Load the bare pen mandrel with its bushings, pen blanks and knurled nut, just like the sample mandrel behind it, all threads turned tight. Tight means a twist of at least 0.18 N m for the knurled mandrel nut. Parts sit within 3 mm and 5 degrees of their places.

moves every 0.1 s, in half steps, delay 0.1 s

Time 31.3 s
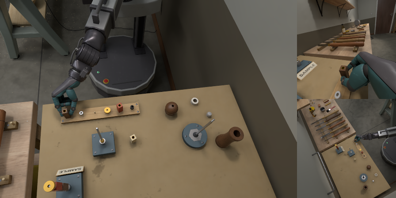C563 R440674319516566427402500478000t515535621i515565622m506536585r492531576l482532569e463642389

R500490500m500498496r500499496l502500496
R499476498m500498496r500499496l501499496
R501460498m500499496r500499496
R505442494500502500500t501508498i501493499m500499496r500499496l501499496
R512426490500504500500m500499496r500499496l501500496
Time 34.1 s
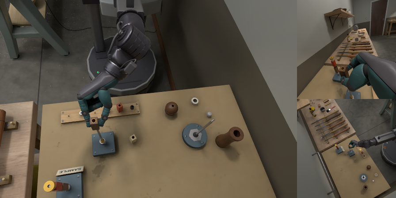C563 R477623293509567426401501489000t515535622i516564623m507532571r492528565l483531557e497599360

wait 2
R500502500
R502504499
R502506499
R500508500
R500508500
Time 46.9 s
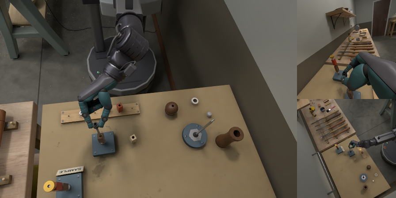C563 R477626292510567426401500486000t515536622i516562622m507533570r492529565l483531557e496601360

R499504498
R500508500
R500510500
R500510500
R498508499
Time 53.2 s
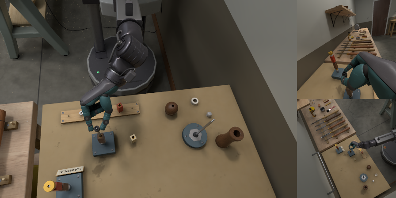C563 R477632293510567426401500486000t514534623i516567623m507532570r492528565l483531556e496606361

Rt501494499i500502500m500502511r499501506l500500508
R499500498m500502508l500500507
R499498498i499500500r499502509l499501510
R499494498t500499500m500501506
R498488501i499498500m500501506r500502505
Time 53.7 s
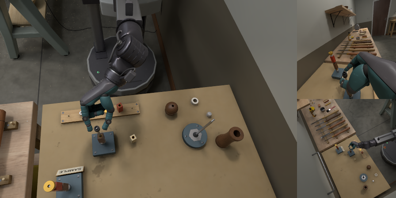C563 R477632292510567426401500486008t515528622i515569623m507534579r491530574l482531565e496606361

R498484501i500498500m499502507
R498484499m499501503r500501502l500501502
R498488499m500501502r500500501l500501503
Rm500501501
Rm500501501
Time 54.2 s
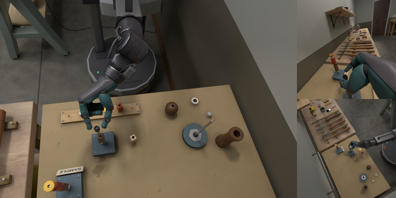C563 R476628293510567426401500486008t515528622i515567623m506536586r491531578l482532570e496603361

hold
Ri500501500
Rt500504500i500498500
Rt500505500i501494499
Rt500505500i501491499
Rt500505500
Rt500504500
Rt500504500i500499500
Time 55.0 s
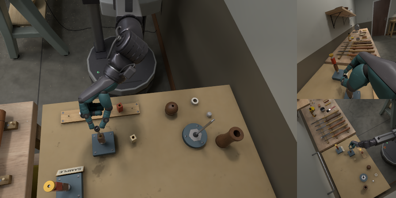C563 R476628293510567426401500486000t515534622i516559622m506536587r491531578l482532571e496603361

Rt500502499i500498499l501500500
Rt501507497i501492498m500499498r500499497l501500498
Rt500501500i500499500m500500501r500500499l501500500
Rt501505499i501496499m500499499r500500498l500500499
Rt499498501i499504501m500500501r500500501l500500502
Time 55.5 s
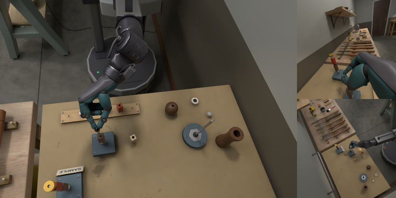C563 R476628293510567426401500486000t516540620i517554620m506536586r492531577l482532569e496603361

Rl500500501
Rt499498501i499502501
R499502498t500502501i501497499
R499504498t500504500
R499508498t500505500
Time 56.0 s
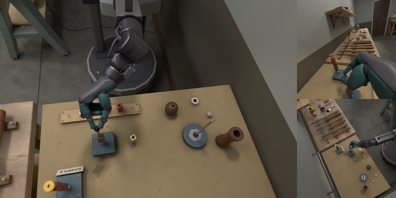C563 R476629293510567426401500486000t515538622i517556621m506536587r492531578l482532570e496603361

R500514500t500505499i499500500
R500518500t499501500i499501501
R499524498i499505501
R499524496t500508497i500500501m500499499r500500499
R501524496t501514495i501496499m500498496r500499496l501500497
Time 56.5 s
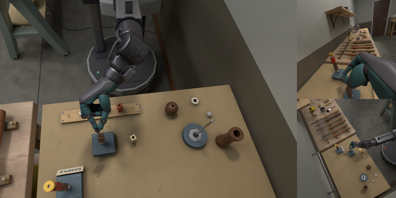C563 R476631293510566426401500486000t515539623i518552620m506536587r492531578l482532570e496606361

R500520494t501518493i501491497l502499496
R502518491501498498500t500511496i500497499m500498496r500499496
Ri500499499m501498496r500499496l501499496
Rm501498496r500499496
Rm501498496r500499496
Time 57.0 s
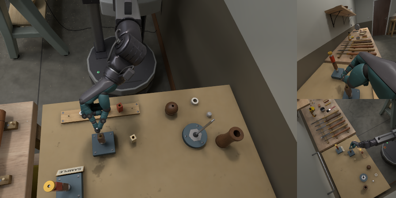C563 R476632294511566426401500485000t516541622i518551620m506536584r492530574l483531566e496607361

R503512489t500512497i501496499m500498496r500500497l501500499
R501514489
R503520489m500498496r500500498
R502526487
R502536487
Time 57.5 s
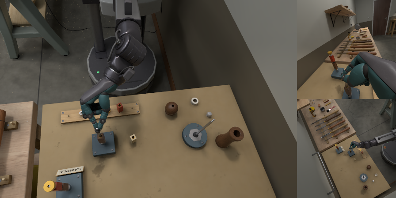C563 R476633294511566426401500485000t517542623i518551620m506535581r492529571l483531563e496608362

R502544487
R502548485
R502548485
R502544487
R502540487
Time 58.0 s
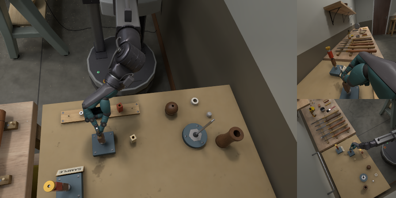C563 R476642294511566426401500485000t516542623i518550619m506535581r492529571l483531563e496614362

R502530487
R502524487
R502524485
R502520487
R504524486
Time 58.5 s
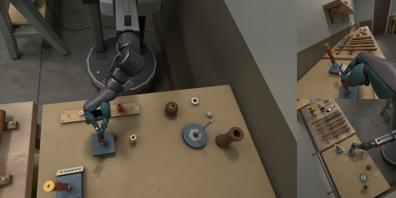C563 R476646294511566426401500485000t515541623i519549619m506535580r492529571l483531563e495619362

R502520487t501515495i500496498
R502522487
R502524487
R502524485i501494498
hold
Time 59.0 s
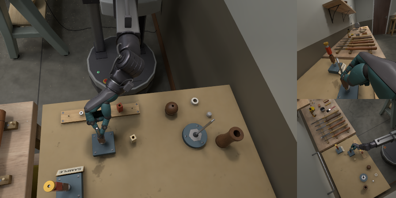C563 R476648294511566426401500485000t517543623i518551619m506535580r492529571l483531563e496621362

hold
hold
hold
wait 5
R501518483t498512496
R501508483t499506498i501497499m500500499r500500499
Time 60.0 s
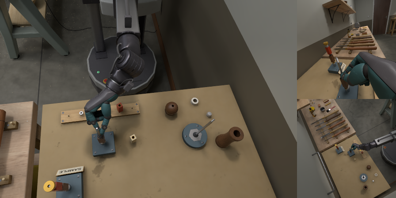C563 R476649295511566426401500485000t518543623i518550619m506534580r492529571l483531563e496621362

R501498483t500499500i500499500m500500501r500501500
R501496483i500501500m500499500r499500500
R500498485500500500500m500499500r500500499
Rt502501499i500501500m500500499r500500499
Rt502501499i500502501
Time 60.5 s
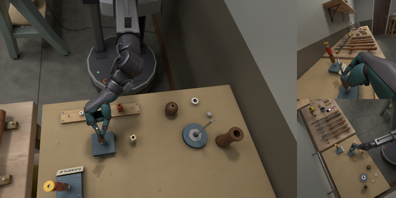C563 R476648294511567426401501485000t517539624i517551620m506534581r492529571l483531563e496620362

Rt501498499i499506502m500501500r500500501l500500501
Rt499494498i498511502m500501503r499501503l500500502
R503500495t498497498i499506501m500501505l499501505
R500494506t498495498i499507501m500501505r499501503l499501505
R497486520t498494500i499505501m500501504r500501503l500501505
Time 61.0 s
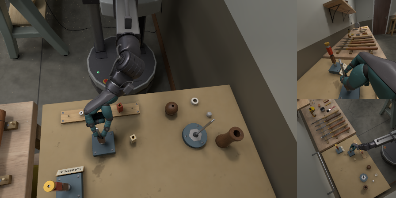C563 R477648293511567426401500485000t517535622i516561622m506535582r492530574l483531565e496619361

R496478537500498500500t499491500i499507501r500501503l500501502
R499486554500496500500t499492501i499506501l500501502
R507506573500494500500t500495500i500504500l500501502
R518530580500492500500
R521548579500492500500t500499500
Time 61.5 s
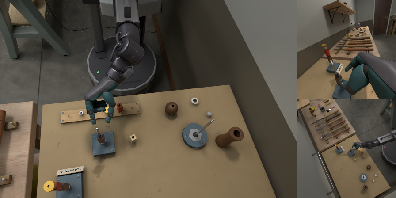C563 R477645304513566426401500483012t515526622i515569623m506536586r491532578l482532569e495618373

R522558575500492500500
R522560575502492499500
R524558572502492499500
R521554565502492499500
R518550553502494499500
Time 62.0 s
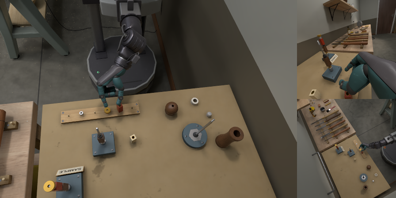C563 R483659325518566427403500476013t515525622i515569623m506536586r491532578l482532570e497630396

R515542535502496499500
R513534517500496500500
R509524502
R504514493
hold
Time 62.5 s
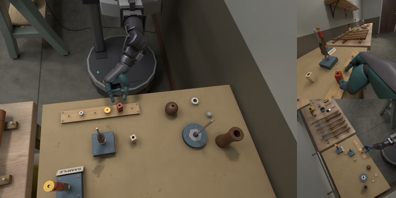C563 R488669334521566428404500472013t515525622i515569623m506536586r491532578l482532570e499638405

hold
hold
R499504496
R502508491
R504514484
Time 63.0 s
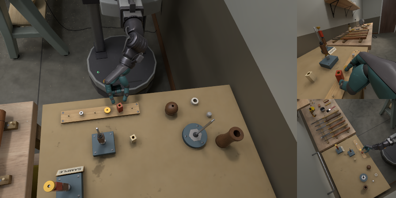C563 R488670333521566428404500472013t515525622i515569623m506536586r491532578l482532570e499639404

R504518480
R504518480
R503516482502500499500
R502510487
R500506492
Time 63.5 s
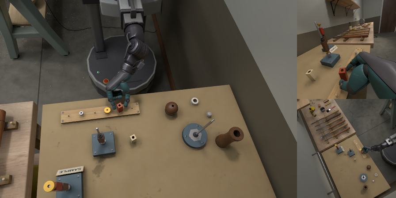C563 R489674328522567429404501472013t515525622i515569623m506536586r491532578l482532570e500642400

hold
R499502498
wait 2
Rt500503500i500502500
Rt500506500i500498500
Ri500498500
Rt500505500
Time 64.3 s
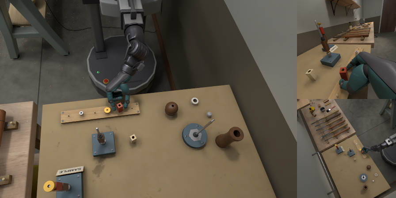C563 R489674328522567429404501472011t515527622i515570623m506536586r491532578l482532570e500642399

Rt500505500i500498500
Rt500504500i500498500
Rt500504500i500498500
Rt500504500i500497500
Rt500501499i499500500
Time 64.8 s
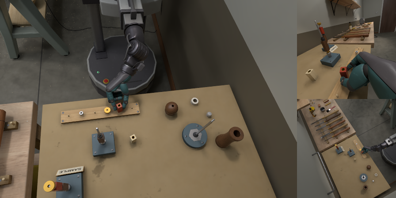C563 R489674328522567429404501472003t515533622i515567623m506536586r491532578l482532570e500642399

Rt500505498i500495499m500499499r500499498l501500499
R499500498t500508496i501491498m500498496r500499496l501499496
R499494498l502499496
R499484498t501508497m501498496r500499496l502499496
R499470498i501493499m501498496r500499496l502500496
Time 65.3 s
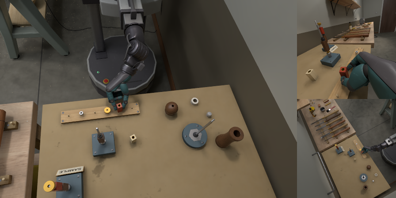C563 R489674328522567429404501472000t515535621i515565622m506535584r491531575l482531567e500642399

R499456498500502500500m500498496r500499496l501499496
R498440492500504500500m500499496r500499496l501499496
R496428487500504500500m500499496r500499496l500499496
R494414481500506500500m500499496r500499496
R491406478498508501500m500499496r500499496
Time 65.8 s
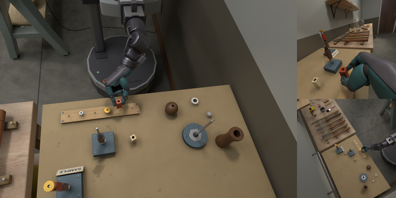C563 R489661327520567428404501474000t515535621i515565623m507533578r492529571l484530561e501631397

R491400476498508501500m500499496r500499496l500501498
R490402474500508500500
R490402465500508500500m500500497r500500496
R485410456500508500500
R478426440498508501500
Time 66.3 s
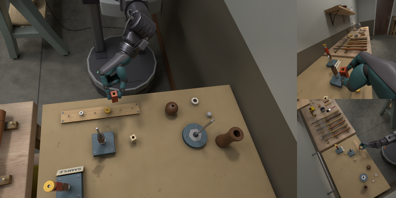C563 R486635320515567427402501481000t515535621i515565623m507532573r492528566l483531557e502609388

R473442424498508501500m500501498r500501497l501500500
R474468418498506501500
R472488419500506500500
R475502430500506500500
R482506447
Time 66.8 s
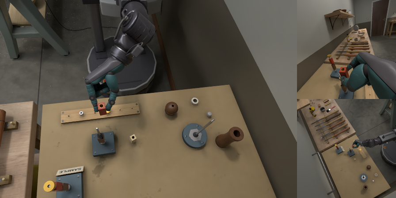C563 R480622301510567427401501487000t515535621i515565623m507533571r492529564l483531556e499598368

R488506466498502501500
R492504479
R495502489
hold
hold
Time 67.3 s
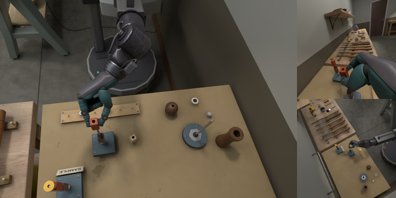C563 R476623292509567426401500489000t515535621i515565623m507533570r492529564l483531556e497598360

hold
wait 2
R502504499
R504506501
R502508501
R500510500
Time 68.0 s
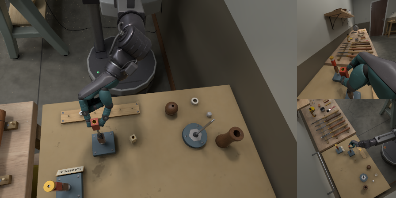C563 R477624293509567426401500489000t515535621i515565623m507533570r492529564l483531556e498599360

R499510498
R499508498
R500506500
R500508500
R499508498
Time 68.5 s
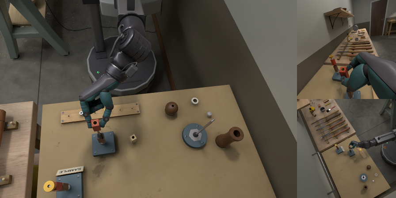C563 R477626293509567426401500489000t515535621i515565623m507533570r492529564l483531556e498601360

R499508498
hold
hold
hold
R498506499t502513496i502487497m500500501r500500499l500500502
R498512499t502520492i503479494
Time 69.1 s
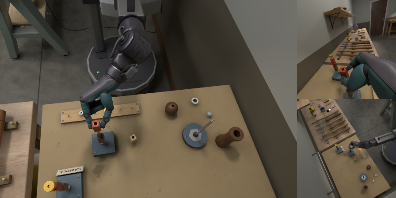C563 R477628293509567426401500489000t515535621i515565623m507533570r492529564l483531556e498602360

R499522498
R500532500t502520491i503479494m500500499l501500501
R500540500l501500500
R498544499
R498540499
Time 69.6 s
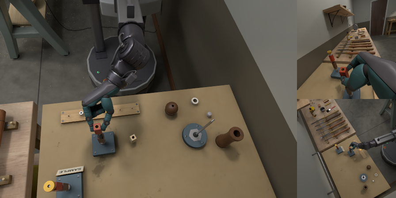C563 R477635293509567426401500489000t515536621i515564622m507533570r492529564l483531557e498608360

R499532498
R500522500
R500514500
R500510500
R499510498
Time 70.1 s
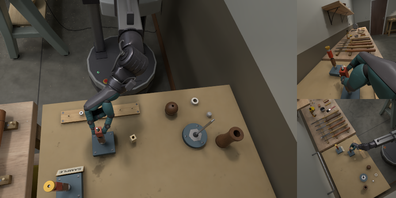C563 R477642293509567426401500489000t515536621i515564622m507533570r492529564l483531557e498615360

R499512498
R499514496
R499514496
R499510498
R500506500
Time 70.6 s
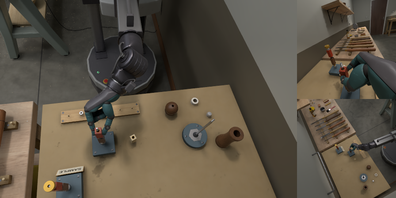C563 R477644293509566426401500489000t517536621i515564622m507533570r492529564l483531557e497616360

hold
hold
R499502498t500510497i502489498
R499500498t499500500i500501500r500500501
R499500498t500499500r500500501
Rr500500499
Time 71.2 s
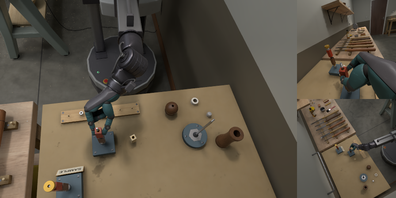C563 R477644293509567426401500489000t517535622i516565623m507533570r493529564l483531557e497616360

Rt500500499i500501500r500500499
Rt500499500
Rt500495500i500505500m500500501r500500501l500500501
Rt499490500i500507500m500502505r499500503l500499505
R501498502t498492500i499505500m500501510r499501509l499500508
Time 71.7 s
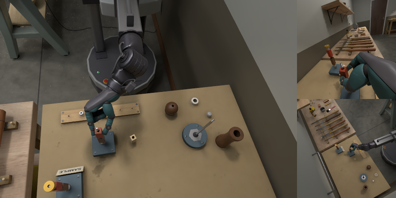C563 R477644293509567426401500489002t517533621i515567623m507533570r493529565l483531557e497616360

R498492507m499502512l500500506
R495486518500498500500i500499500r499501506l500502509
R487480535500492500500m500502505r499502504
R479484548500484500500m500501503r500501503l500502506
R463506553500474500500m500501503r500501503l500501502
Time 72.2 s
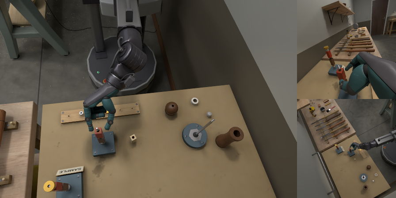C563 R476641297510567426401500486013t515525621i515571623m506535583r491530575l482531567e496614365

R451530552500468500500l500501502
R443546548500464500500m500501502
R444552542500464500500
R443554540500464500500l500500501
R443556540502464499500
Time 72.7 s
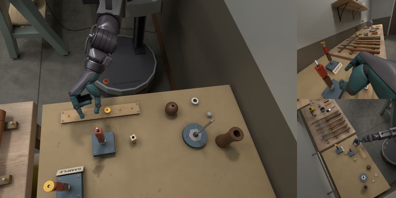C563 R465649310531566432409500459014t515525621i515571623m506536586r491531578l482532570e475621383

R445556539502464499500
R446556537500464500500
R450552534501466502500
R459548529501470502500
R469544522500476500500
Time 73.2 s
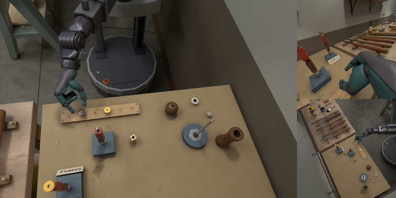C563 R451663321550567445426500433014t515525621i515571623m506536586r491531579l482532570e451633393

R479538514500482500500
R495528504
R505516494
hold
hold
